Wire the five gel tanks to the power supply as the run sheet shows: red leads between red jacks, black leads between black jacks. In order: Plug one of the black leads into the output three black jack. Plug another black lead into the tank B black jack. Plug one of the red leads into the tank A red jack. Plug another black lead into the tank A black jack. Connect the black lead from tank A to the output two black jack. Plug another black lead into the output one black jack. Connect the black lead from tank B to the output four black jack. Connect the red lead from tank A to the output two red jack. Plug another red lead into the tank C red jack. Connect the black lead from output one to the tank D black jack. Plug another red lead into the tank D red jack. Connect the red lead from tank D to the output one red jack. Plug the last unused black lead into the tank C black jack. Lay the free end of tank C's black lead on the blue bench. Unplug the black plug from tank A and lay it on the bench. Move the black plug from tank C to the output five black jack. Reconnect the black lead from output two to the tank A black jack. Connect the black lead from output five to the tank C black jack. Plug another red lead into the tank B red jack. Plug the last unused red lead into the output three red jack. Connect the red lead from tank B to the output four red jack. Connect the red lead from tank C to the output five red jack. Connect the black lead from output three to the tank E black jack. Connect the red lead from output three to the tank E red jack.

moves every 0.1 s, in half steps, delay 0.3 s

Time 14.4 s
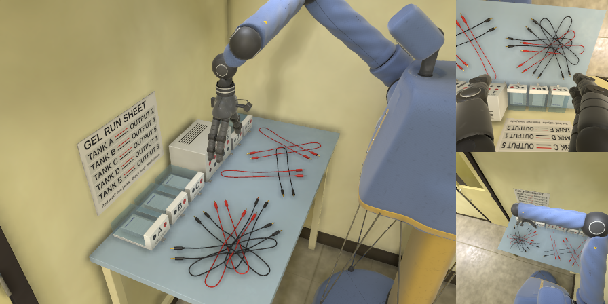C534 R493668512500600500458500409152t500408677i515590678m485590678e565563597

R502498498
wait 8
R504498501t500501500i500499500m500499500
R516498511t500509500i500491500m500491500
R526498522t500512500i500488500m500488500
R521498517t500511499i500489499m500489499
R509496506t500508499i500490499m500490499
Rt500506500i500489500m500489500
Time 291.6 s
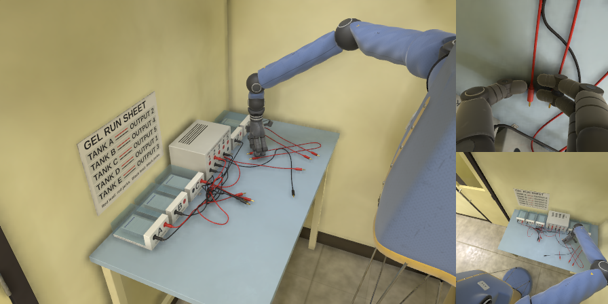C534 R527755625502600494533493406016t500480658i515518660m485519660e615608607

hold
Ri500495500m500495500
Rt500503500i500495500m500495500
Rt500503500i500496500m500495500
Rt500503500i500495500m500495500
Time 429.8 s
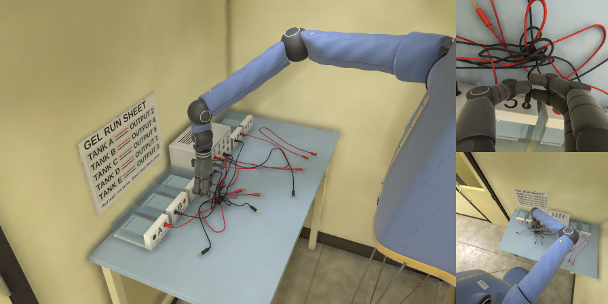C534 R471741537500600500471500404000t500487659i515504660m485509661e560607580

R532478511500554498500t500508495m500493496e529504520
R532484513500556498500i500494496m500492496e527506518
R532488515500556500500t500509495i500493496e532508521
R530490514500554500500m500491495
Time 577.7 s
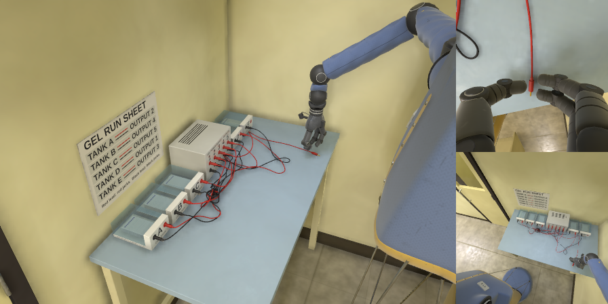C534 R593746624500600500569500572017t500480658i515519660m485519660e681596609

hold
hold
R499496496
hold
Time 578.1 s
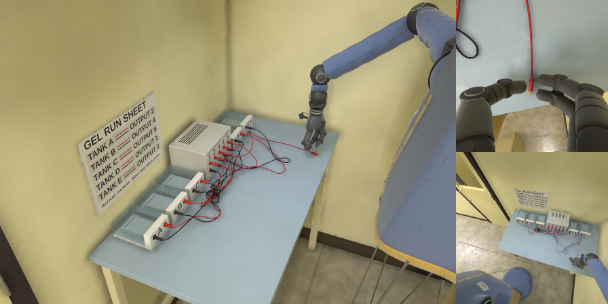C534 R594746624500600500569500572017t500480658i515519660m485519660e681596609

R498496498
hold
hold
R500518498500496500500
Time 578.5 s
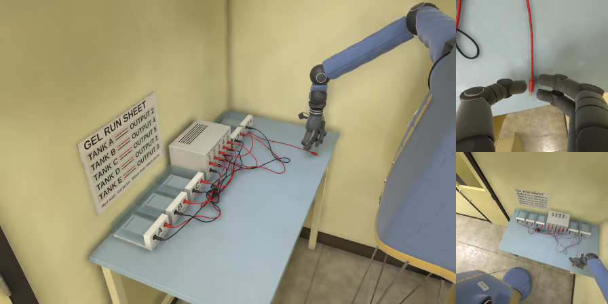C534 R593746624500600500569500572017t500480658i515519660m485519660e680596609

R500538498500492500500
R498540498
R500530498
R503514496
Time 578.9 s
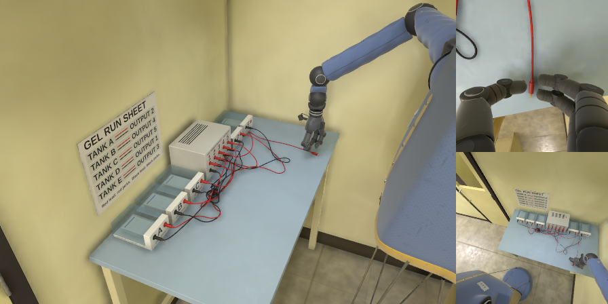C534 R593750624500600500568500574017t500480658i515519660m485519660e679596609

hold
R501496496
hold
hold
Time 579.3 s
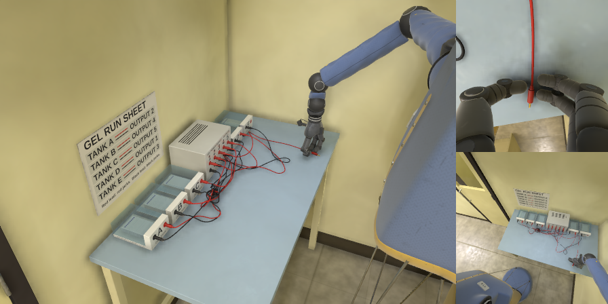C534 R593756624500600500566500575017t500480658i515519660m485519660e676599610

Rt500506500i500495500m500495500
hold
Ri500495500m500495500
Rt500503500i500495500m500495500
Rt500503500i500495500m500495500
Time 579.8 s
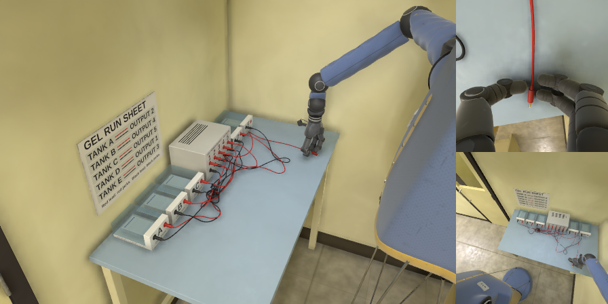C534 R593756624500600500566500575015t500481658i515518660m485518660e676599610

Rt500498500i500495500m500501500
Ri500495500m500501500
Ri500495500
Ri500495500
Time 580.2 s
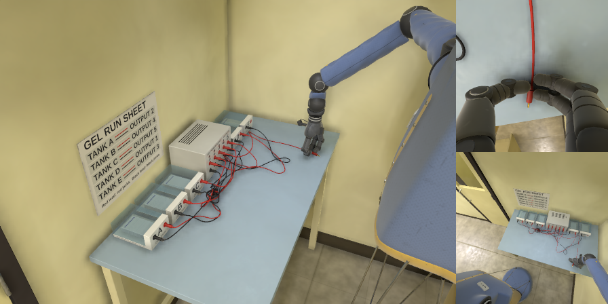C534 R593756624500600500566500575004t500486659i515511660m485513660e676599610

Rt500502500i500500499m500499500
Rt500504499i500499499m500497499
Rt500506497i500498498m500495498
R500488498t500506497i500496498m500495498
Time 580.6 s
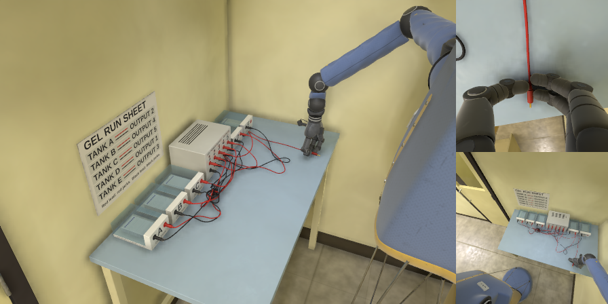C534 R593756624500600500566500575004t500483659i515506660m485513660e676599610

R500474498m500495498
R501462496
R503456496t500505498
R500464498
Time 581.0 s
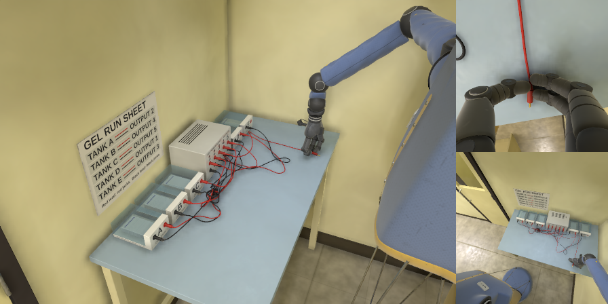C534 R593755624500600500566500575000t500486658i515505659m485512660e676599609

R498482498500500500500m500495498
R500494498i500496499
hold
Rt500505497i500496498
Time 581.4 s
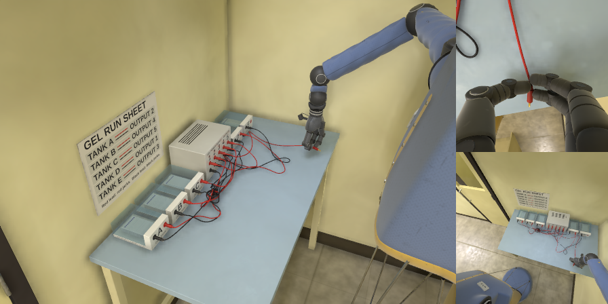C534 R593747624500600500566500575000t500487658i515505659m485512660e680596609

hold
R498490498
R491470506
R483450515500504500500e493482503
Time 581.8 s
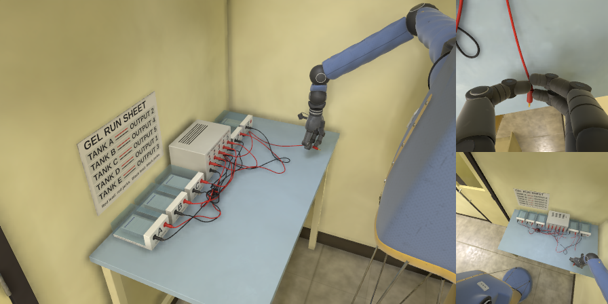C534 R593747624500600500566500575000t500487658i515504660m485512660e680596609

R470432527500518500500e487482503
R459424539500534498500e479484504
R454434546498552498500e462490508
R450446547498566498500e451490508
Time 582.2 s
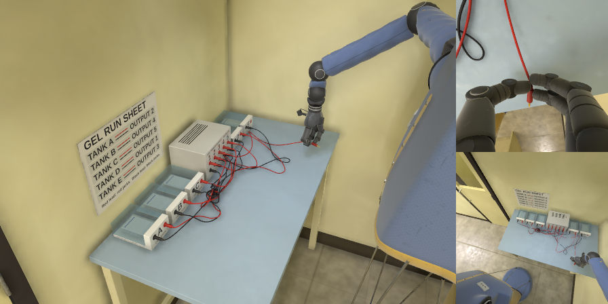C534 R591741626500600500567501574000t500487658i515504660m485512660e681594609

R452458545500572498500e449494510
R455466542500572498500e449500508
R457470538498570500500e451500508
R457472538500570500500
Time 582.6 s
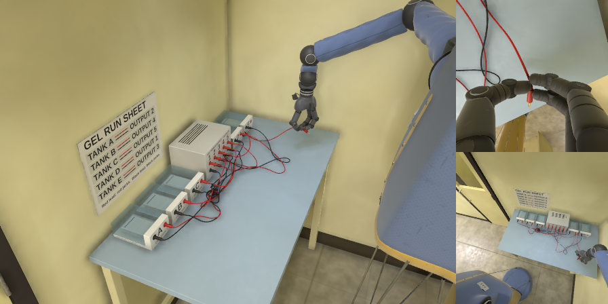C534 R581727636500600499590501543000t500487658i515504660m485512660e675591610

R461476539500570498500
R460480537500570500500
R459482539500572500500
R459486539500572500500
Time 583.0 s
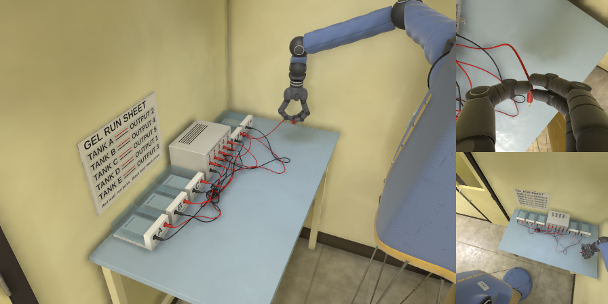C534 R571721646500600498599500489000t500487658i515504660m485512660e665590612

R459488539500570500500
R459490539502570500500e442510502
R459494541502572500500e441510498
R455498540502572502500
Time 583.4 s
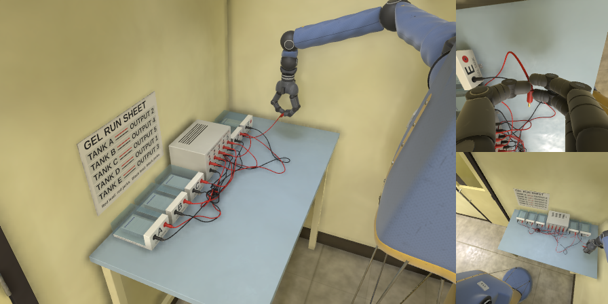C534 R562718655499600497578499438000t500487658i515504660m485512660e655592612

R455506542502570502500
R457516542502570500500
R459536539502572500500
R465554534502568502500
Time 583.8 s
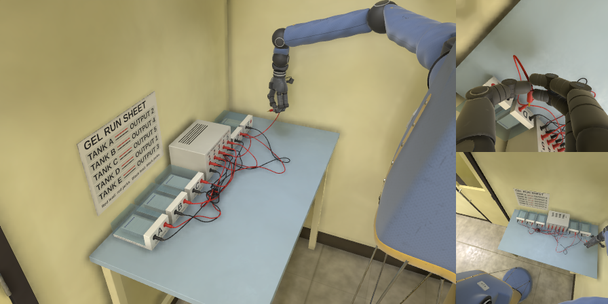C534 R552718665497600498534499406000t500487658i515504660m485512660e644594612

R475574523502560502500
R483582515504546501500
R486574509504524501500
R486558507
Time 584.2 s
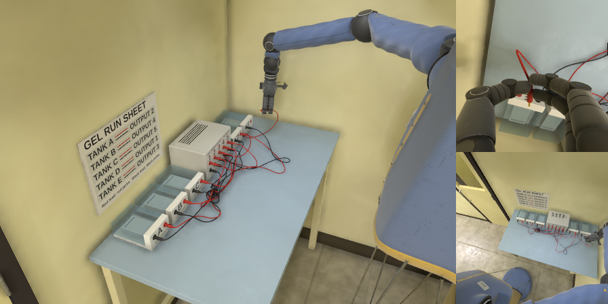C534 R543726674496600500480499402000t500487658i515504660m485511660e629603611

R485538505
R485522503
R494508501
hold
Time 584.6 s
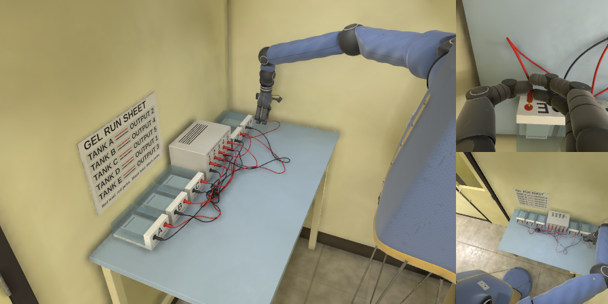C534 R539743678496600501459499409000t500487658i515504660m485511660e618614607

hold
hold
hold
hold
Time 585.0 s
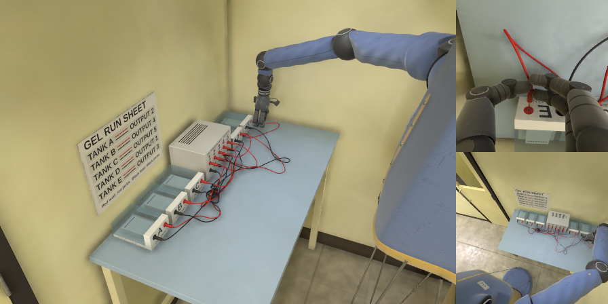C534 R536746679495600502460500408000t500487658i515504660m485511660e613617605

R498494498502498502500
R496492501503498505500
R494492501
R492496498
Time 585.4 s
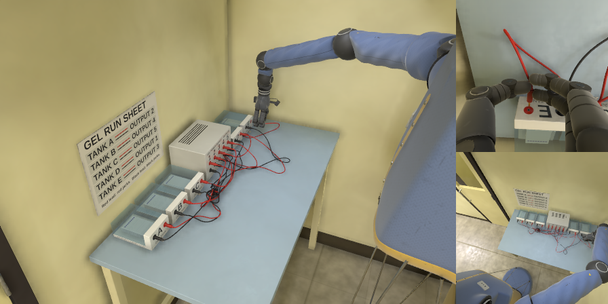C534 R536746679495600502460500408000t500487658i515504660m485511660e614617606

R490496500
R492496500
R492496500
R490496500
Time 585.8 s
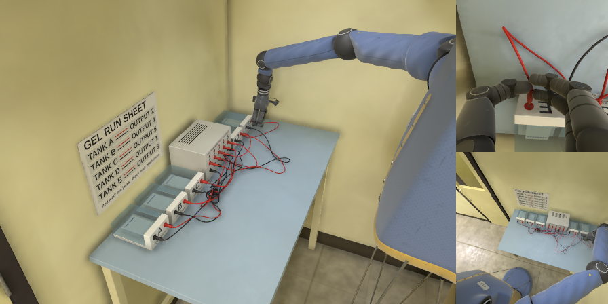C534 R534746680493600503461500408000t500487658i515504660m485511660e614617606

R490494500
R490496500
R487496502
R485494501
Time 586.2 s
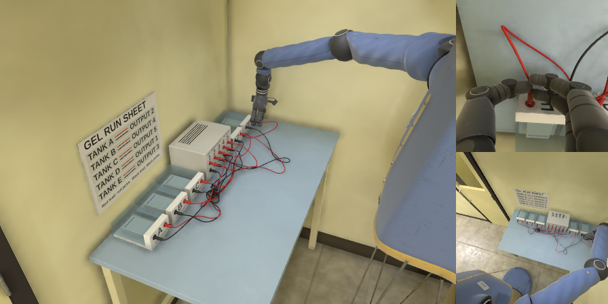C534 R533746681493600503461500408000t500487658i515504660m485512660e610618604

R484494501
R484496501
R488496498
R493494494502500500500
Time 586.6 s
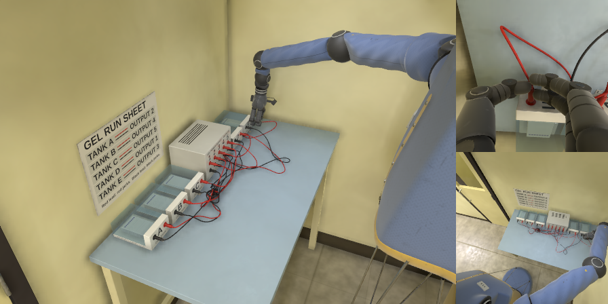C534 R532746682493600503461500408000t500487658i515504660m485512660e607619603

R502494492502500500500
R504494493
R502494492
hold
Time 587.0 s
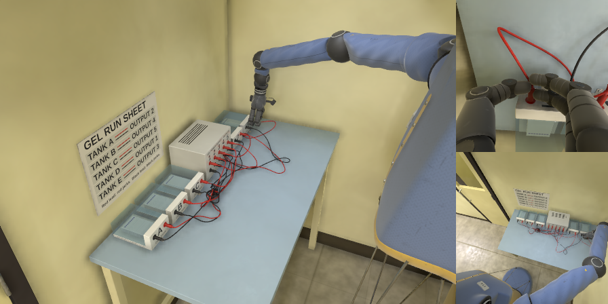C534 R531746682493600504461501408000t500487658i515504660m485512660e607619603

hold
hold
Rt500502500i500501501m500498500
Rt500489507i500516507m500511506
Rt500477511i500531511m500521508
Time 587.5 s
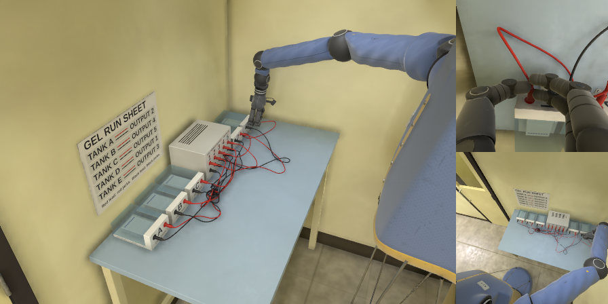C534 R531746682493600504461501408000t500487658i515504660m485512660e609618604

Rt500475510i500529510m500529510
Rt500481505i500524506
Ri500513502
Rm500509501
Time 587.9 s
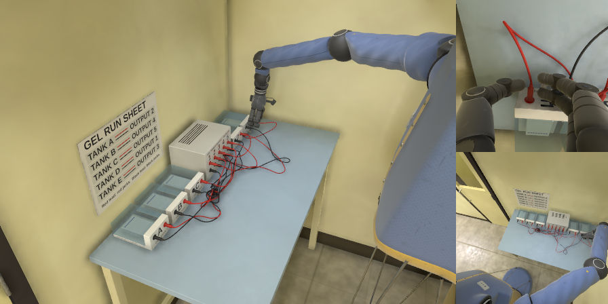C534 R531746682493600504461501408032t500471667i515525669m485526667e609618604

Rm500509501
Rt500499500m500509502
Rm500509502
R502484490t500499500m500509501
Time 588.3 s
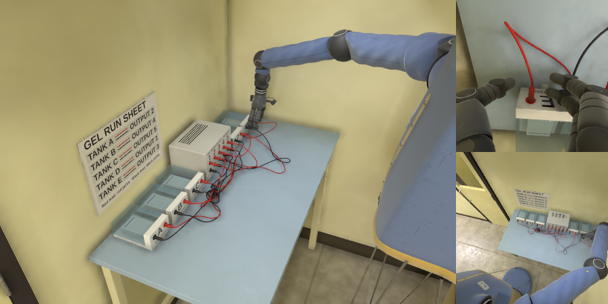C534 R531746682493600504460500408060t500457671i515542672m485538671e609618604

R504462489m500509501
R515436487m500505500
R522414480m500497499
R537404471498500500500m500495499
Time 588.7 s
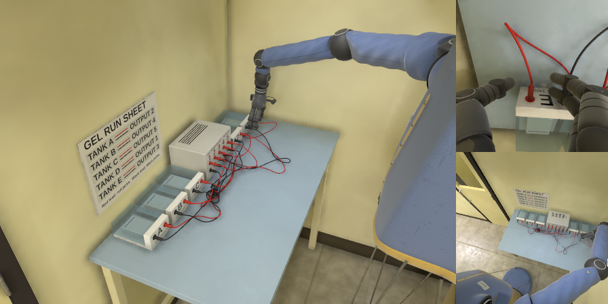C534 R531744681492600504461500408065t500456671i515543672m485545673e610617604

R554404456496500497500
R571422441
R586448430495502495500e598472510
R595466426m500499500e601478504
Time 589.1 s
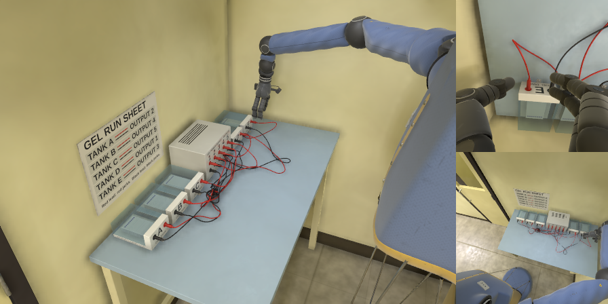C534 R538726677493600504461501408065t500456670i515543672m485544672e625607610

R596470422495502495500e602486499
R598472420495502495500e599486494
R598472422495500495500
R598472422495500495500
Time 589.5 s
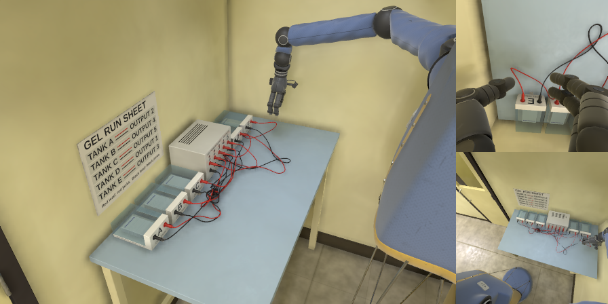C534 R557715662495600504459501409064t500456670i515543672m485543672e652599612

R598474422495502495500
R593472425495502497500
R588474428
R576478438495500497500
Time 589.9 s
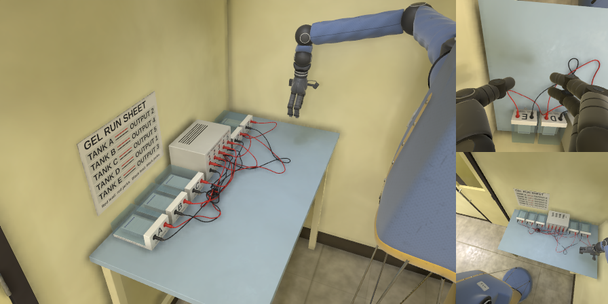C534 R578709645498600502459501409064t500456670i515543672m485543672e676596610

R564482448
R550486457
R537488467498500500500
R525490479
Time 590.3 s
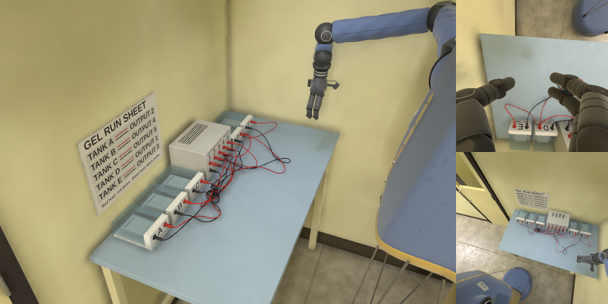C534 R596704631499600501458500409064t500456670i515543672m485543672e696593604

hold
hold
hold
hold
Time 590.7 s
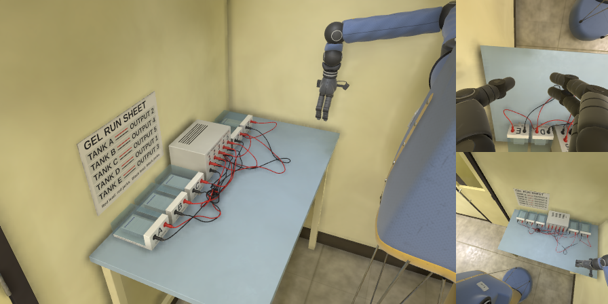C534 R603703625500600500458500409064t500456670i515543672m485543672e706592600

hold
hold
hold
hold
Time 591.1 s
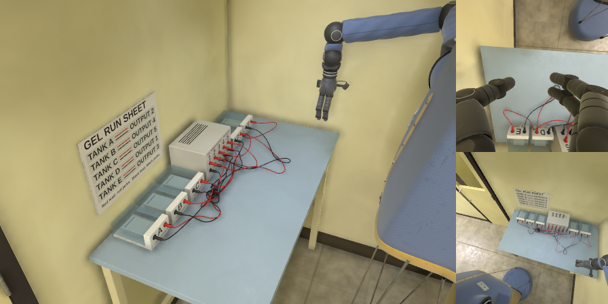C534 R603703625500600500458500409064t500456670i515543672m485543672e706592600

hold
hold
hold
hold
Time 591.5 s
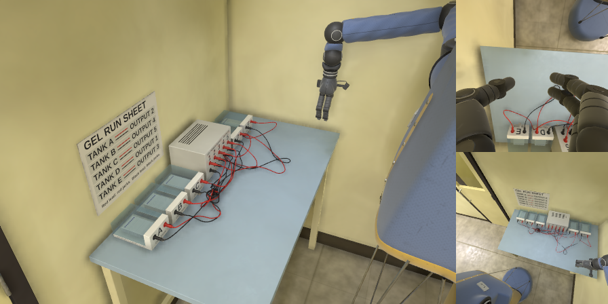C534 R603703625500600500458500409064t500456670i515543672m485543672e706592600

hold
hold
hold
hold
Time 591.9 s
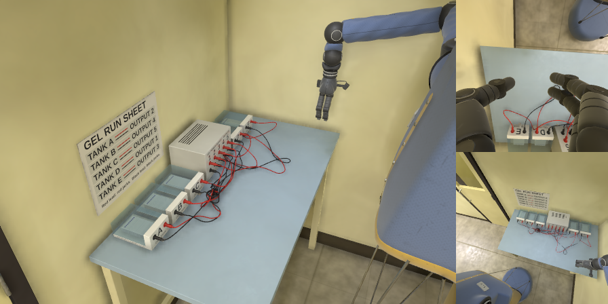C534 R603703625500600500458500409064t500456670i515543672m485543672e706592600

done
